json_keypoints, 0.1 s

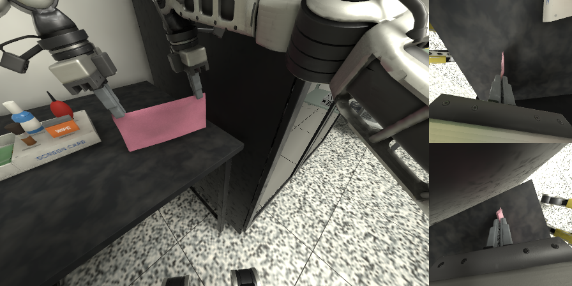R 542 4 939, 7 -16 -98, -90 -43 0, 2. L 453 192 941, 3 -18 -98, 99 17 0, 2. Base. Head -5 42. Camera 123 -7 1121, 74 -7 -67, -9 -100 0
{"right": {"points": [533.0, 23.3, 1057.3, 551.9, 8.4, 939.2, 531.7, -1.3, 939.3]}, "left": {"points": [449.2, 213.6, 1059.0, 464.3, 193.5, 941.2, 442.3, 189.7, 941.1]}, "base": [0.0, 0.0, 0.000], "head": [-0.088, 0.735]}

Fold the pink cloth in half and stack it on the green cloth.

{"right": {"points": [523.0, 31.0, 1078.3, 539.1, 18.9, 959.3, 515.5, 12.1, 959.4]}, "left": {"points": [471.7, 232.6, 1079.2, 484.2, 216.4, 960.3, 459.8, 216.6, 960.2]}, "base": [-0.1, 0.0, 0.000]}
